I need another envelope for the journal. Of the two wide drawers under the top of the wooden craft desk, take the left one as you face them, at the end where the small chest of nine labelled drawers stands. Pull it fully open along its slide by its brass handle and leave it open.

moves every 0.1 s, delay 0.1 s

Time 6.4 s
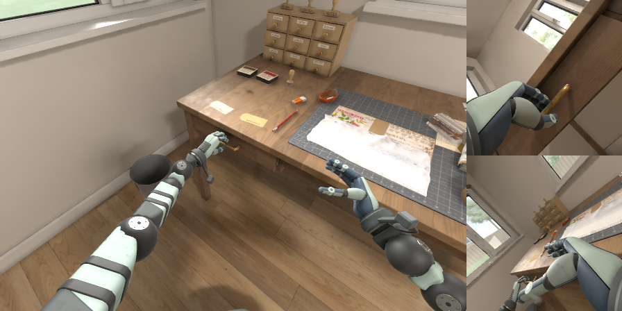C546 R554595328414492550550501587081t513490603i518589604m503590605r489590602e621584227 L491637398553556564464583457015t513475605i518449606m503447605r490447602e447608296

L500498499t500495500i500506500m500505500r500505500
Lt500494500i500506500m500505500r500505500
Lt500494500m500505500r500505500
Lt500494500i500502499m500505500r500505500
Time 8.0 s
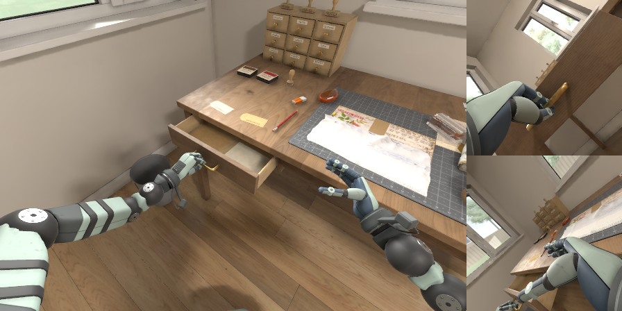C546 R554595328414492550550501587081t513490603i518589604m503590605r489590602e622584227 L470638372550562561461579452000t513465604i518458605m503461603r489460602e403589289

L461498454497500503500i497520490r502506497e461485465
L462499455497500502500
L465499460497500502500
L469499465i497522489r501505497
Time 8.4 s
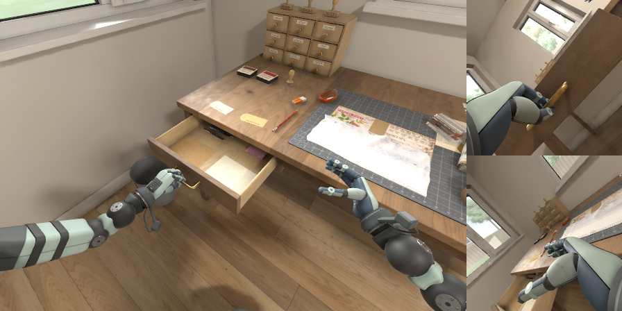C546 R554595328414492550550501587081t513490603i518589604m503590605r489590602e622584227 L455638354548566558458575449000t513464604i518457606m503461603r490460602e387583276

L475499472499500501500
L480499479
R499499499 L486499486i497523488r500503498
L490499492
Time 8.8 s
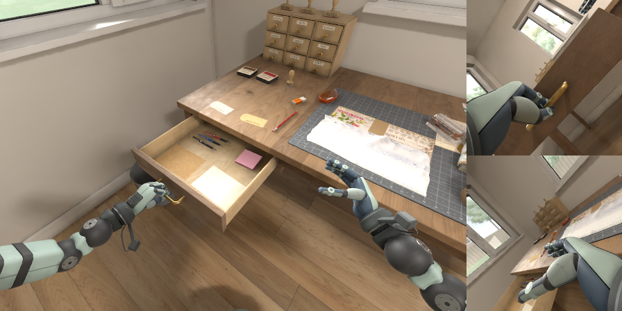C546 R555595328414492550550501587081t513490603i518589604m503590605r489590602e622584228 L446638342547568556456573448000t513464604i518457606m503462602r490461602e379579266

L493499496
hold
hold
Lm501505497r502505498
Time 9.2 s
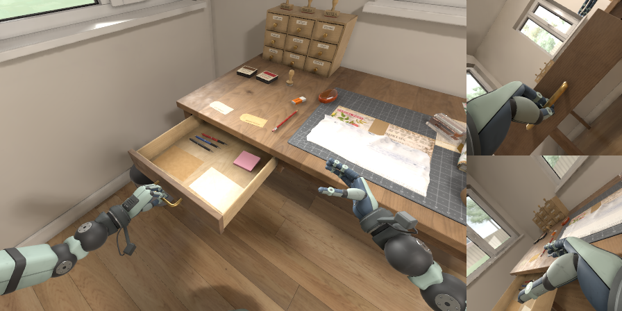C546 R554595328414492550550502587081t513490603i518589604m503590605r489590602e621584227 L444638340547568556456573448000t513464604i518456606m503462602r489460602e378579264

hold
L495498497t502479490i498517493m501504498r501503498
L498499497t500494497i499505498m501501499r500501499
L500499498t500501500i500501500m500499500r499500500
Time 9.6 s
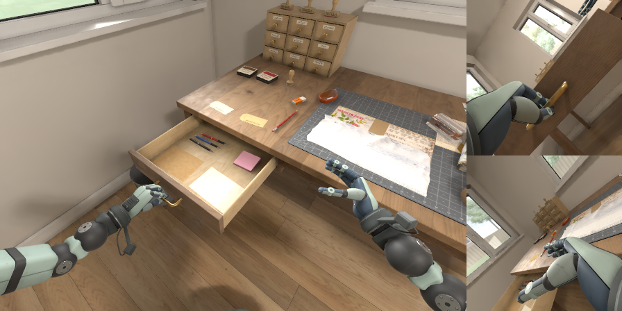C546 R554595328414492550550501587081t513490603i518589604m503590605r489590602e621584227 L445638340547568556456573448000t513464604i518455606m502462603r490460602e378579264

Li501500500r499499500
L499498497m500499500
L498496496t500501500i500500499m500499500r500499499
R500499499 L495493494t500503500i499498499m500497500r500496500
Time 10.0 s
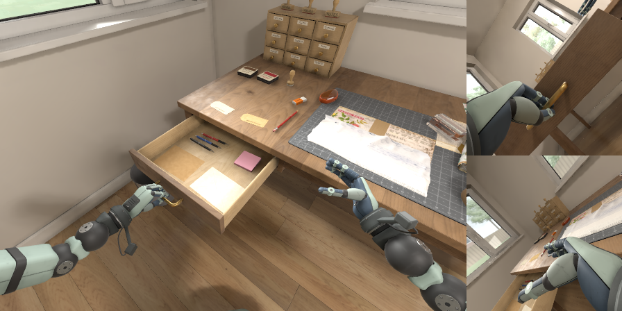C546 R555595328414492550550501587081t513490603i518589604m503590605r489590602e622584228 L445638340547568556456573448000t513466604i519453607m502459603r488457602e379579265

L491486489t500508500i500490499m499491500r500490500
L484482484t500512500i500488498m501487500r500487499
L471487483t500515499i499487498m501486499r502486498
L464495486t500513500i499491500m502487501r502489499
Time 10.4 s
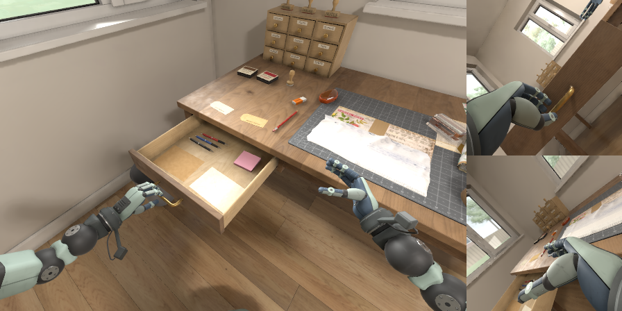C546 R554595328414492550550501587081t513490603i518589604m503590605r489590602e622584228 L440633336547568556456573448018t513476604i518444605m502447604r488445602e376576259

L467500490t500511500i500492501m501490501r501491500
L476501493i500494501m501493501r500493501
L488499496
Lt500501500
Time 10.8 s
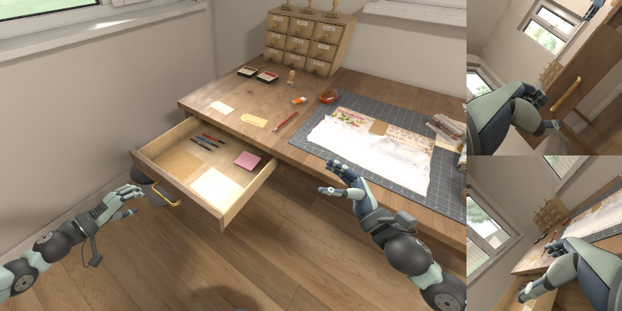C546 R555595328414492550550501587081t513490603i518589604m503590605r489590602e622584228 L428633332547568556457573448042t513489604i518434605m503434605r490433602e372575248

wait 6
R501500499
hold
hold
R500499499
L500500500
hold
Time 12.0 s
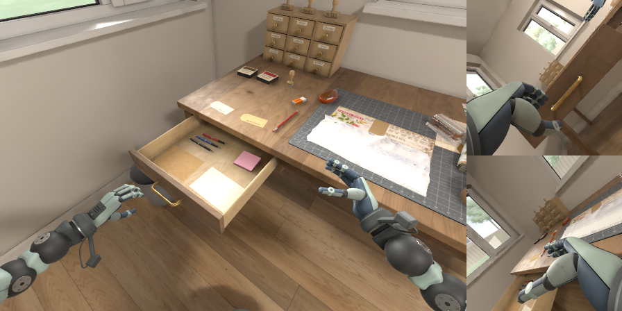C546 R555595328414492550550501587081t513490603i518589604m503590605r489590602e622584228 L428633332547568556457573448044t513489604i518433605m504433606r489432602e372575247

hold
hold
hold
hold
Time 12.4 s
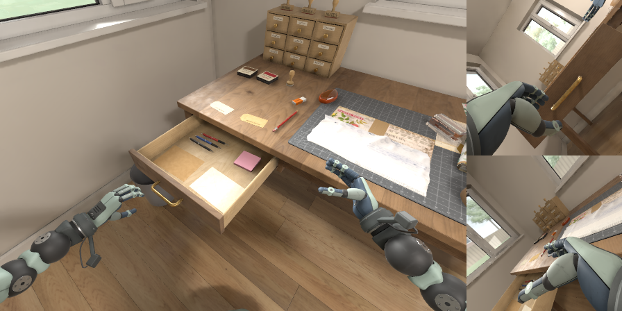C546 R555595328414492550550501587081t513490603i518589604m503590605r489590602e622584228 L428633332547568556457573448044t513489604i518433605m504433606r489432602e372575248

done
